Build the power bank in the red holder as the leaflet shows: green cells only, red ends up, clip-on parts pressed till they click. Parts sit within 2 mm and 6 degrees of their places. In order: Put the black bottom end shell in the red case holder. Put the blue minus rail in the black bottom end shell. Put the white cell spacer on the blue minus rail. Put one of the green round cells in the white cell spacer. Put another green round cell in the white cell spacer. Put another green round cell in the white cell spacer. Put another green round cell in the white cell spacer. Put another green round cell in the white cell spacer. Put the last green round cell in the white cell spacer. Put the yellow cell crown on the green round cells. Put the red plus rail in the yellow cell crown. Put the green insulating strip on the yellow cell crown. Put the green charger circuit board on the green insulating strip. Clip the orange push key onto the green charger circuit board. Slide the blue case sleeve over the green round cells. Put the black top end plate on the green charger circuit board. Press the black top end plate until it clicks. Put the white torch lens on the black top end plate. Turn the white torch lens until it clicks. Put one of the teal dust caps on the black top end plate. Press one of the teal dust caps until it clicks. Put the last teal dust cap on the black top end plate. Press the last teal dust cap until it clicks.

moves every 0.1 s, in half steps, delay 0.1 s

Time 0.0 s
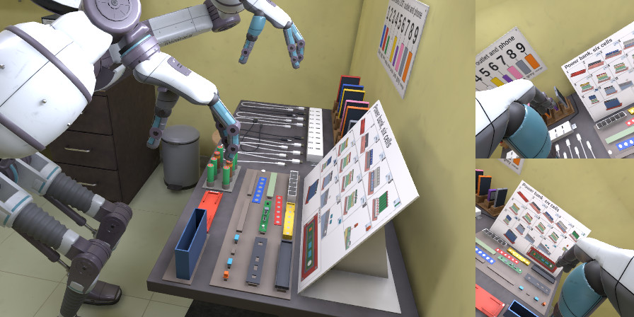C530 R480581398501600500599499488119t521486652i530630654m506630655e383590335 L523569497500600500401500512119t521513652i530370654m506370654e486556607

hold
B499498500
B497494499
B495489497
B492483496
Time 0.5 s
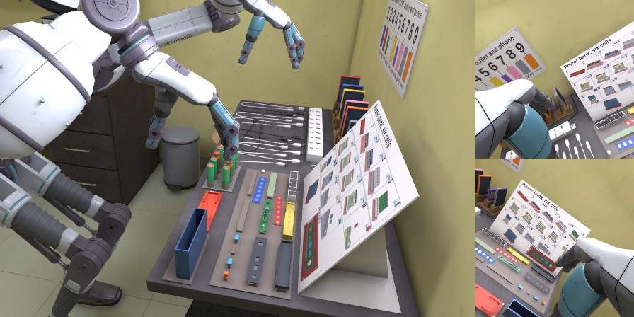C530 R479581397501600500599499488119t521486652i530630654m506630655e382590334 L522569495499600500401500512119t521513652i530370654m506370654e486556606

B490477495
B487472495
B486469494
B484466493
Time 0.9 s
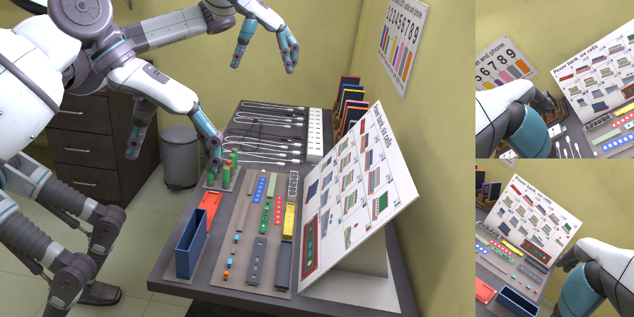C530 R471581385501600500599499487119t521486652i530630654m506630655e374590325 L516569483500600500401500513119t521513652i530370654m506370654e482556596

B484464492
B483463492
B483464492
B483465492
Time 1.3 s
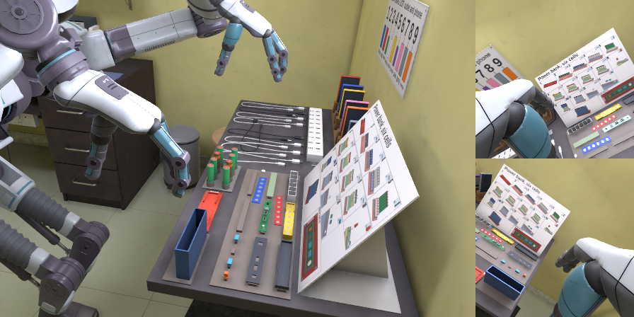C530 R459581368501600500599499484119t521486652i530630654m506630655e362590311 L506569465500600500401500516119t521513652i530370654m506370654e475556579

B485467493
B486469494
B488473495
B490478495
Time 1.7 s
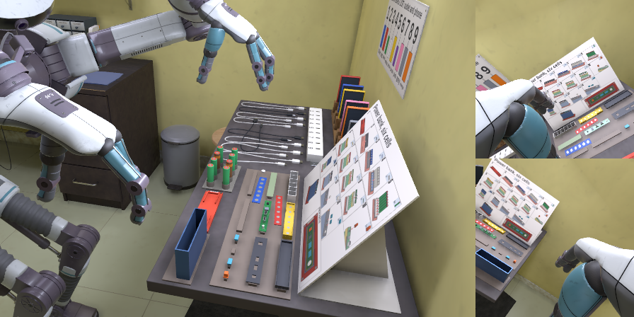C530 R448581353501600500598499482119t521486652i530630654m506630655e349590297 L497569449500600500402500518119t521513652i530370654m506370654e468556563

B492483496
B494488497
hold
hold
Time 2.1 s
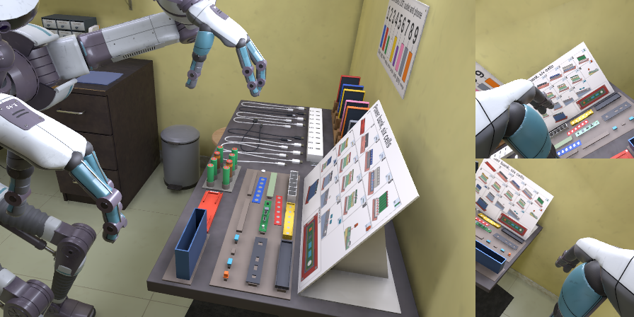C530 R443581345501600500598499481119t521486652i530630654m506630655e342590290 L493569441500600500402500519119t521513652i530370654m506370654e464556554

hold
hold
hold
hold
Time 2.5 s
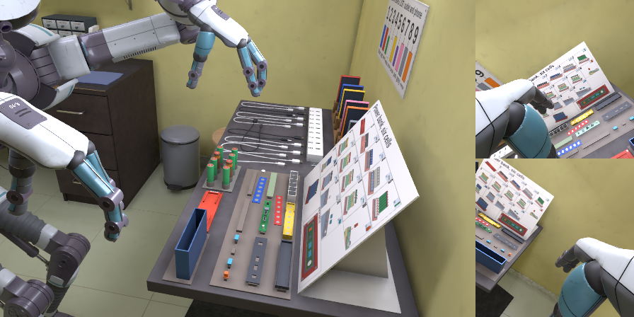C530 R443581346501600500598499481119t521486652i530630654m506630655e342590290 L493569442500600500402500519119t521513652i530370654m506370654e464556554

hold
R501500502
R503502505502500499500
R504504509506500498500
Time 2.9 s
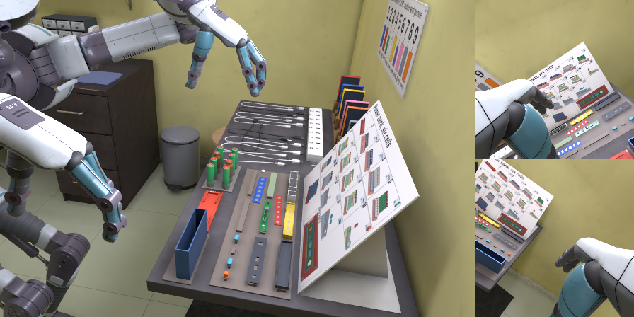C530 R443581346501600500598499481119t521486652i530630654m506630655e342590290 L493569441500600500402500519119t521513652i530370654m506370654e464556554

R506504513509498499500
R509506516510498498500
R512506521512500496500e492498499
R513506525515500497500e489494498
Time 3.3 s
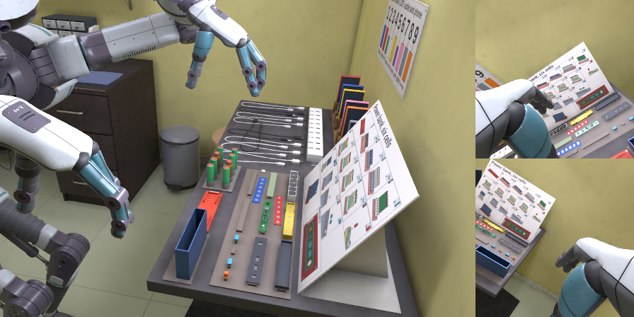C530 R445583349503600507598499482119t521486652i530630654m506630655e342590290 L493569441500600500402500519119t521513652i530370654m506370654e464556554

R512506528519498496500
R513508532521498495500
R515508536525500495500
R516504540528500495500e488496501
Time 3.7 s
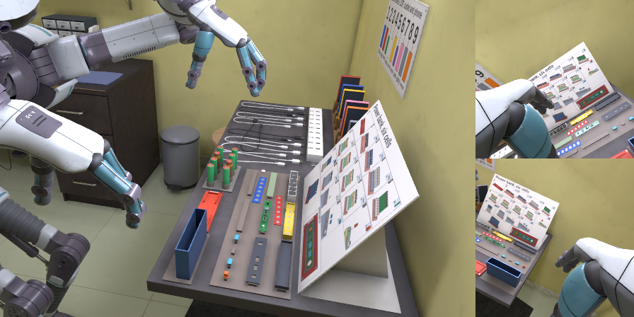C530 R448584356505598520599499483119t521486652i530630654m506630655e340590290 L493569441500600500402500519119t521513652i530370654m506370654e464556554

R515504543531500496500e483496500
R516500545534502496500e483492500
R518500546538502495500
R518496546541504496500
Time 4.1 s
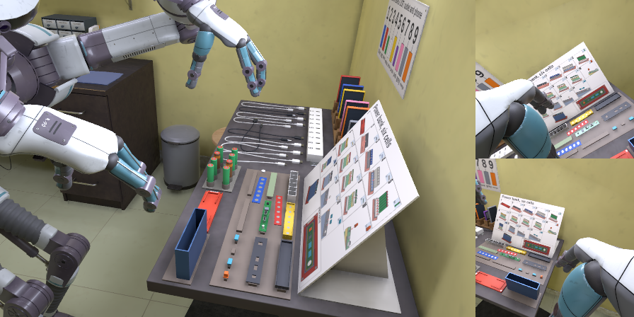C530 R451584367507591542598500482119t521486652i530630654m506630655e338590289 L493569441500600500402500519119t521513652i530370654m506370654e464556554

R516494547545506498500
R516488545548506499500e478492500
R517482542550508499500e473488499
R517476539553510500500e473490499
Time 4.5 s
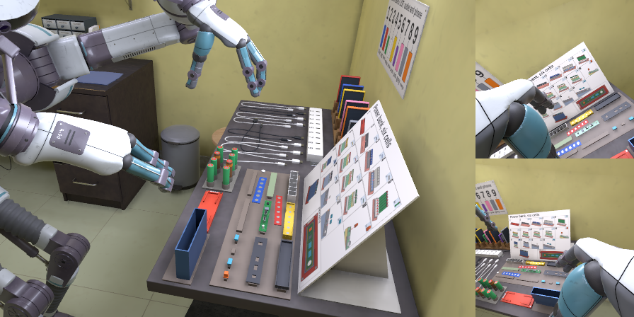C530 R455581377510573568598505480119t521486652i530630654m506630655e335590289 L493569441500600500402500519119t521513652i530370654m506370654e464556554

R518474533556510503500e481492501
R520470525558512503500
R523468516561514504500
R525464507564516504500
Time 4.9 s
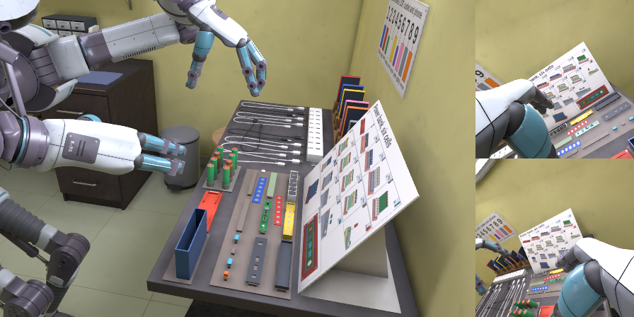C530 R459574385515541590596516477119t521486652i530630654m506630655e331588289 L493569441500600500402500519119t521513652i530370654m506370654e464556554

R528462495565518506500
R529462482566520508500
R531462471569522508500
R531462461572524509500
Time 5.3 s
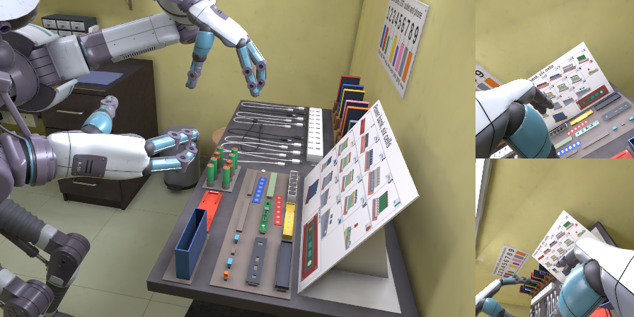C530 R465564383526498597592532477119t521486652i530630654m506630655e327587290 L493569441500600500402500519119t521513652i530370654m506370654e464556554

R530462452575522509500
R529462448580520510500
R529462448588518512500
R530462452595516514500e520510498
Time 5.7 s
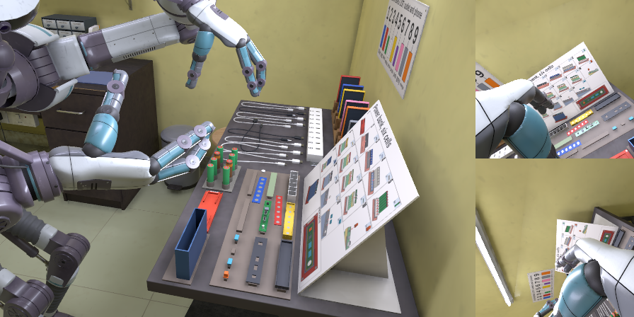C530 R473553373541450577586550487119t521486652i530630654m506630655e325587290 L493569441500600500402500519119t521513652i530370654m506370654e464556554

R531462464604510516500e537518497
R530466484606502516500e557528497
R531482503600494518500e572532501
R531490520590490520500e578526504
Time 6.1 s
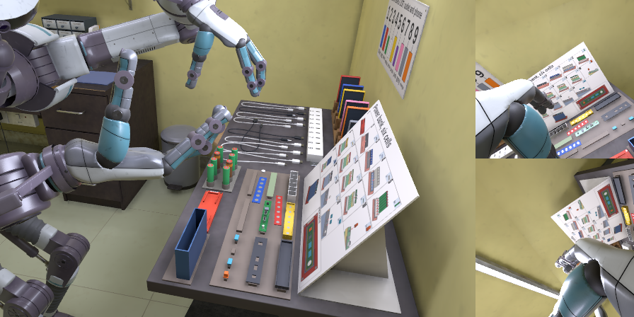C530 R479544364551418524579556524119t521486652i530630654m506630655e333591290 L493569441500600500402500519119t521513652i530370654m506370654e464556554

R529500531584490522500e582518506
R529510541579488526500e585512509
R529520545579488530500e582504509
R529532548583488535500e585496514
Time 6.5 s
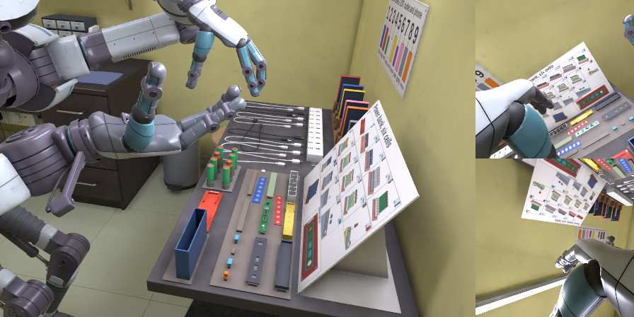C530 R486546368565427480566542562119t521486652i530630654m506630655e349595291 L493569441500600500402500519119t521513652i530370654m506370654e464556554

R525540546586490540500e578490514
R522548538587494542500e572488516
R515550529585498541500e559486515
R508550521581502539500e543486509
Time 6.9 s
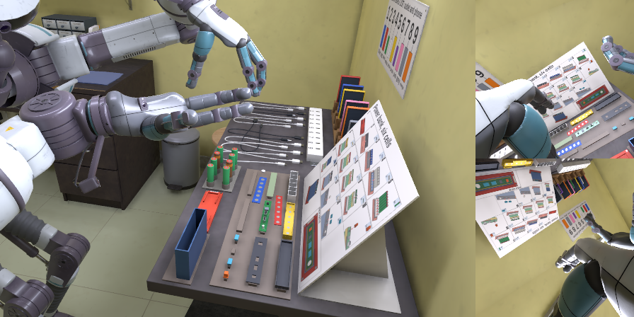C530 R492557376582471451554512583119t521486652i530630654m506630655e366594294 L493569441500600500402500519119t521513652i530370654m506370654e464556554

R502546513577504537500e530490508
R498542511573508535500e527492508
R495540511569510532500e525494507
R492534510567514529500e521494505
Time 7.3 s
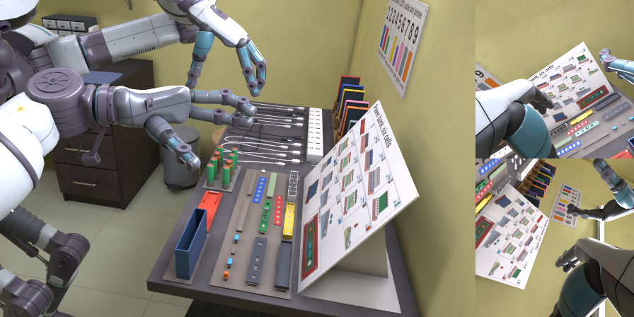C530 R492569379581522446558480579119t521486652i530630654m506630655e373592296 L493569441500600500402500519119t521513652i530370654m506370654e464556554

R487532506564516529500e517496507
R485530506559518529500e516494506
R482526503557520529500e513494505
R481522497554524528500e506488501
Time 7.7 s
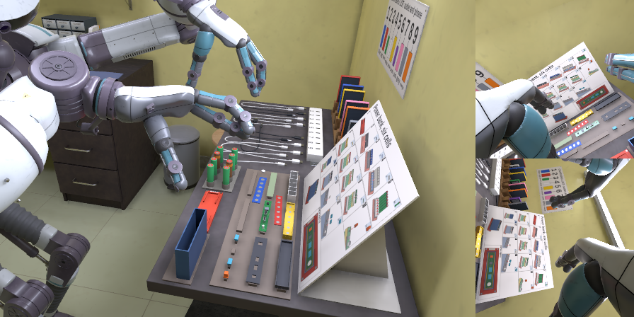C530 R489578381566561456573462558119t521486652i530630654m506630654e377591297 L493569441500600500402500519119t521513652i530370654m506370654e464556554

R479520488552526529500
R475516478548528530500
R473512472541530530500
R472508466534530528500e489484495
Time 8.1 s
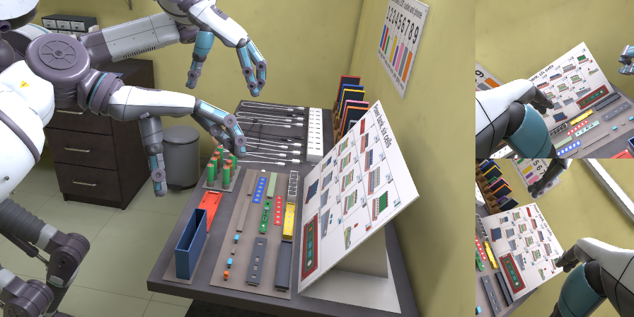C530 R483583379544586473589464528119t521486652i530630654m506630654e377589297 L493569441500600500402500519119t521513652i530370654m506370654e464556554

R472504463528528527500
R471500459524526524500
R470498460522524524500
R471496459518522522500
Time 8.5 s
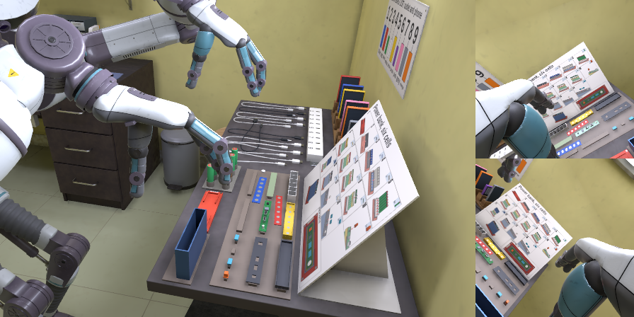C530 R476585371522596486597478503119t521486652i530630654m506630654e374587296 L493569441500600500402500519119t521513652i530370654m506370654e464556554

R472496463514518520500
R476496468511516516500
R476494473510514515500
R480494475509512513500e484488494
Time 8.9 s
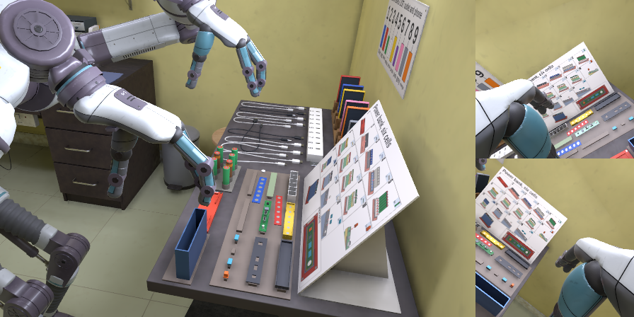C530 R470584364508600494599491488119t521486652i530630654m506630654e371585295 L493569441500600500402500519119t521513652i530370654m506370654e464556554

R484494480507510510500
R485496486506508508500
R490498490
R495498493502502503500
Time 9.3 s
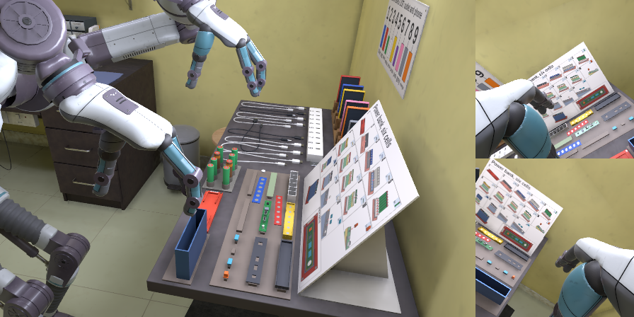C530 R466583361501600500598499481119t521486652i530630654m506630654e368583294 L493569441500600500402500519119t521513652i530370654m506370654e464556554

hold
hold
hold
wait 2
Ri499500500m500494500
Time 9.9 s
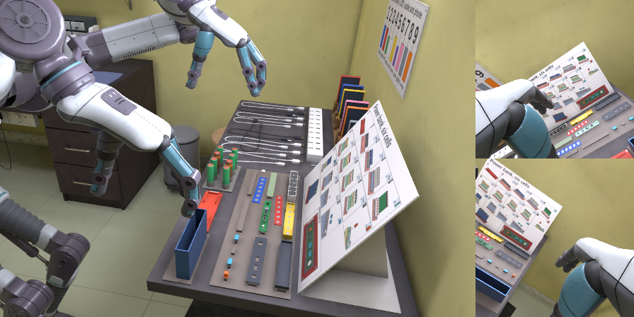C530 R465583360500600500598500481119t521486652i530630654m506630654e368583294 L493569441500600500402500519119t521513652i530370654m506370654e464556554

Ri496500500m500465495
Ri494500499m501436471
Ri494500499m502440449
Ri496500499m503466449
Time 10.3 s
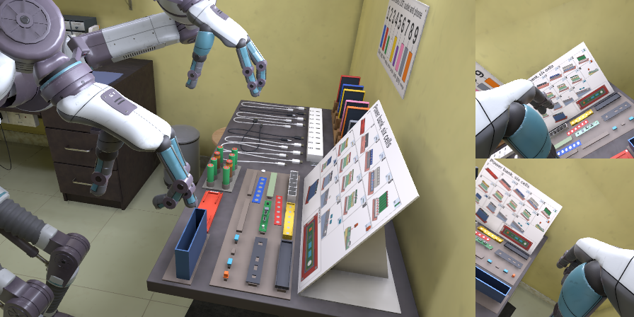C530 R465583360500600500598500481095t521486652i525629653m506575635e368583294 L493569441500600500402500519119t521513652i530370654m506370654e464556554

Rm502489470
hold
Rm500499497
hold
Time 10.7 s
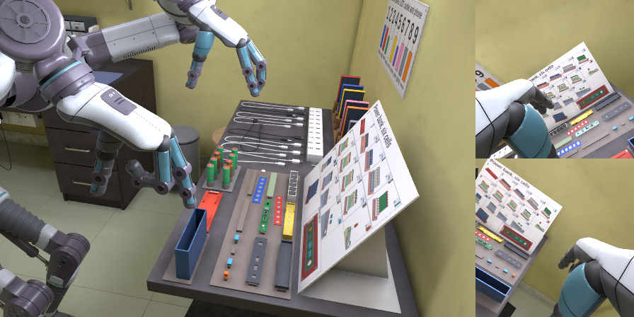C530 R465583360500600500598500481085t522486652i522629652m509554594e368583294 L493569441500600500402500519119t521513652i530370654m506370654e464556554

Rm500500499
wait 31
R517508507t500502500i499490502 L506508520498502501500t500498501i500502501m500502500
R540516516t500505501i500487502 L514516541497506502500t500495501i500505501m500506500
R567526529499502498500t500508501i500486501 L525526568495510503500t500492501i500508501m500509500
R583532535t500509501i500489501 L533532586492514503500t500491501i500509500m500510500e467546593
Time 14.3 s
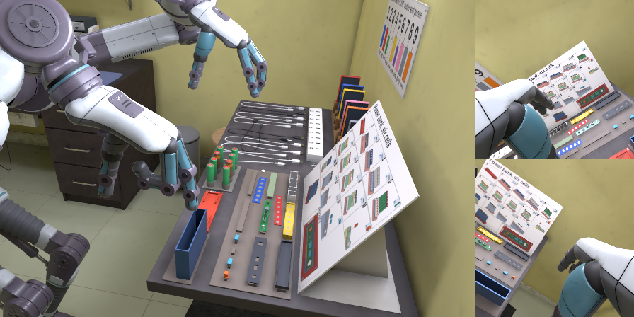C530 R469584361500600501598500481078t522489652i521620654m509554593e371584295 L494571445499600499402499521118t522511653i530374654m506373654e463559558

R591536539t500510500i500489500 L537536596491516504500t500490500i500509500m500510500e456554601
R593536540498502497500t500510500i500489496 L537536599492516506500t500490500i500510500m500510500e450554600
R595536539t500511500i501490490e578514538 L534538598492516506500t500490500i500510500m500510500e446550594
R595540539498502497500t500510500i502491486e573514539 L534540598491514504500t500490500i500510500m500511500e441546587
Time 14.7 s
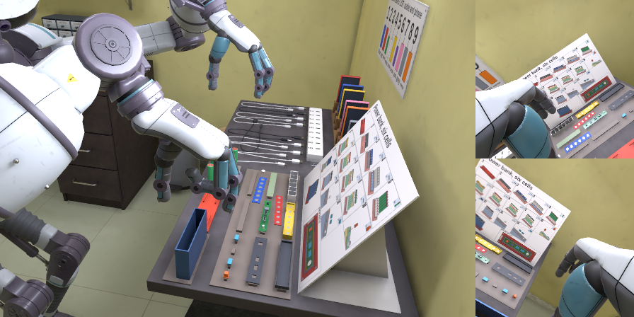C530 R488591369501600500598499480057t522502653i522604653m509554593e388587302 L501578464496600494405498531092t522498653i530386655m506386654e455569578

R597534537t500510496i502492485e570510541 L536534597491514504500t500489500i500510500m500511500
R595538539499502496500t501510489i502491491e571516546 L536538597492516506500t500490500i500510500m500511500
R595538539498502494500t502511482i502491496e568516548 L537538599492516506500t500490500i500511500m500510500
R592544538t502509484i501497499e563516549 L536538597491516504500t500491500i500511500m500510500
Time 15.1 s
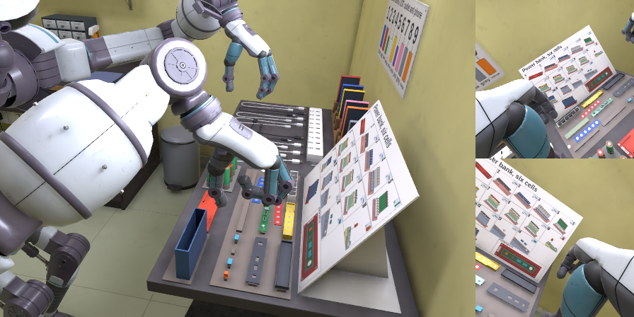C530 R508599377501600499598498478037t523516649i525591636m509554593e403590311 L508586484492599489409497542065t522485653i530400655m506400655e442578595

R582562533499502496500t501509491i501497500 L536536597492514503500t500491500i500511500m500511500
R570582527499502496500t500509497i500498500 L536538597492514503500t500491500i500506500m500510500
R546606517t500502502i501495498m500500499 L536538597492516506500t500491500i500506500m500505500
R523620508t500496500i500499500m499500500e496550505 L536538597492516506500t500498499i500504499
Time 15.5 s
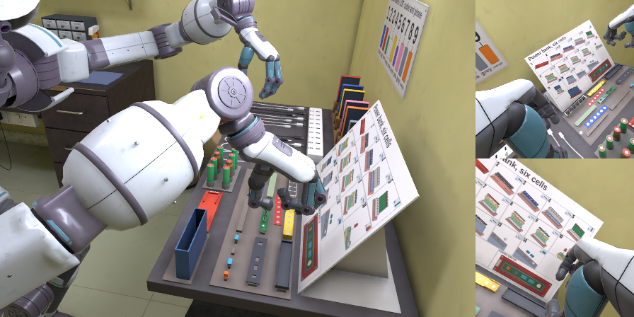C530 R525612384503600499597497477021t524528633i526585635m509554593e414596320 L515593505488598485415497552040t522474654i530413655m506414655e431584606

R506618501t500498500 L535536595492514503500t501487496i500513497m500506498
R499602498t500503499 L535536595492514503500t500499500i500501500m500501500e472510519
R497578500t500505499m501500500 L534536591493514505500t500496500i500501500m500501500e484508511
R500550500i500497499 L532532585493514505500t501488497i500506498m500504499e493508505
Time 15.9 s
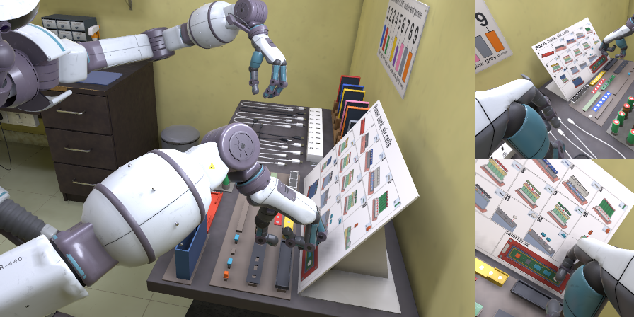C530 R528635385504600498597496477021t524528634i526584635m508554593e413606321 L522601525483596480421498562023t522464651i530422653m506419654e424588611

R501526502t501509497i501490497m500500497 L525528563495510503500t499502501i500497501m500499501e498510501
Rt500501500i499500500m499500500 L518516543497506502500m500498501e502504499
Rt500499501i499505502m500500501 L506508520
R499500498 L502502506
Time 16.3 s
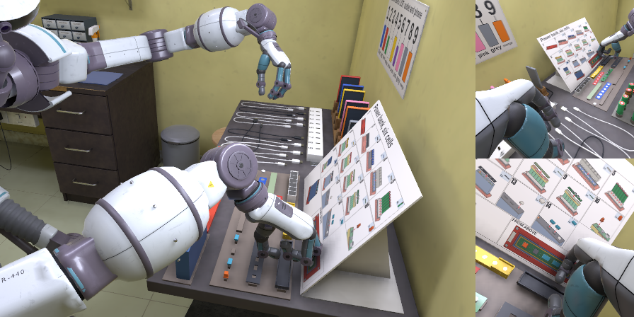C530 R528642386504600498597495477011t525535632i526578633m508554591e412609320 L527607539479595477426499568026t521464653i530419655m506418655e423590612

Ri500504501
Ri500502500
hold
L500500500500502500500
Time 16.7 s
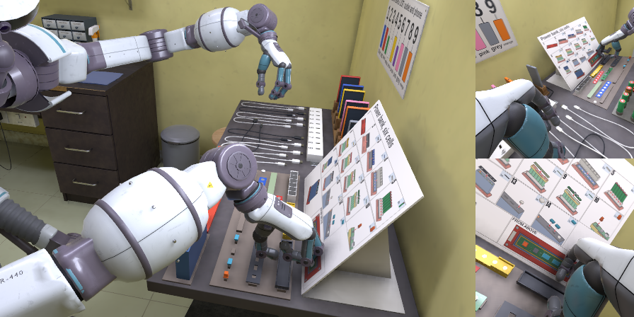C530 R528642385504600498597495477017t524532633i526585636m509554593e411609320 L527607540478595478427499568030t521467653i530417655m506417655e423590612

R501500502
L500500500500500500500
Ri499500500
Ri500499500
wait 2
R502506499
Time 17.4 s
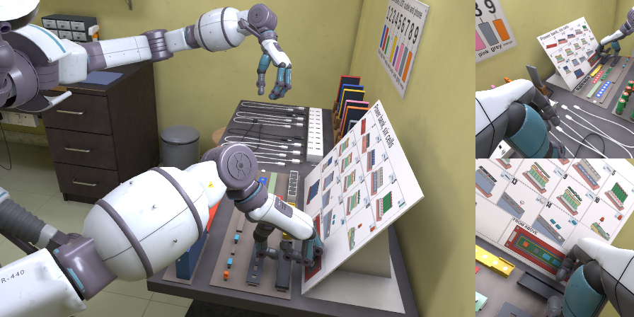C530 R528642386504600498597495477017t524532633i525584635m509554593e412610320 L527607540478595478427499568030t521467653i530417655m506417655e423590612

R503512498
R500518497
R502518499
R500512500
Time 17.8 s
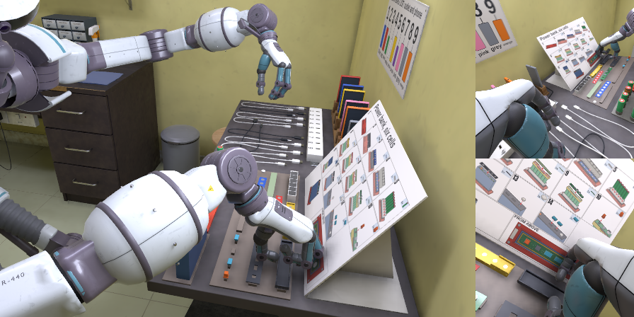C530 R528644385505600498597495477017t524532633i525584635m509554593e411610320 L527607540478595478427499568030t521467653i530417655m506417655e423590612

hold
hold
Rt500502500i500498500
Rt500505500i501495500
Ri501495500
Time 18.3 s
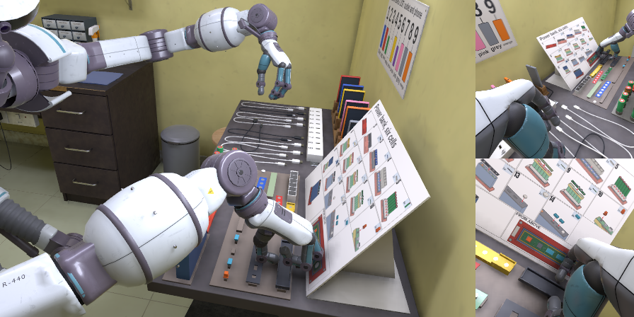C530 R529645385504600498597495477016t524533633i526583635m509554593e411611321 L527607540478595478427499568030t521467653i530417655m506417655e423590612

Ri501495500
Rt500498500i500499500
Rt500500499i500498499m500500499
Rt500504498i500495498m500499496
Rt501506497i501494497
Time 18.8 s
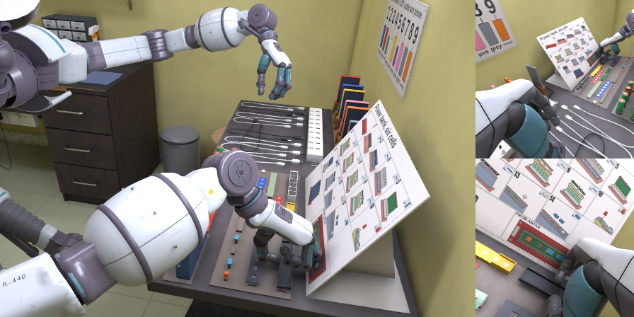C530 R529645385504600498597496477012t524535633i526579635m509554592e411611321 L527607540478595478427499568030t521467653i530417655m506417655e423590612

Rm500500496
Rt500507498i501493497m500500496
Rm500500496
Rm500500496
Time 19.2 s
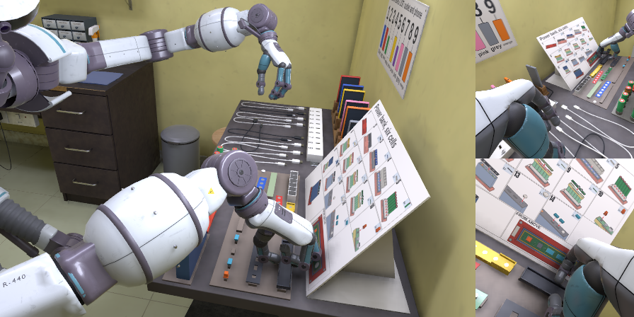C530 R529645385504600498597496477010t524536633i526578635m509554586e411611321 L527607540478595478427499568030t521467653i530417655m506417655e423590612

Rm500500496
R500498500
R498486501m500500497
R493474507
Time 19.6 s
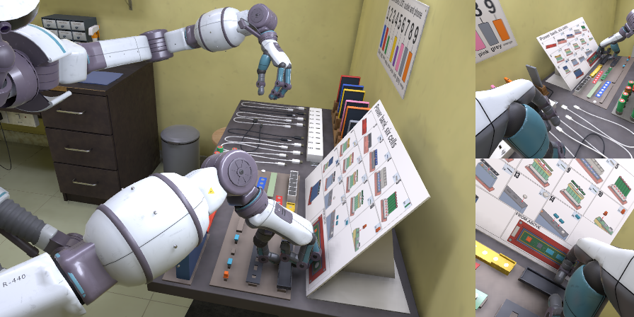C530 R528645385504600498597496477010t524536633i526578635m509554582e411611321 L527607540478595478427499568030t521467653i530417655m506417655e423590612

R477468523501500502500t501507498m500501498
R461470542500500503500e506484501
R447468557500502503500m500502498e511480505
R438462568500502503500 L500500500
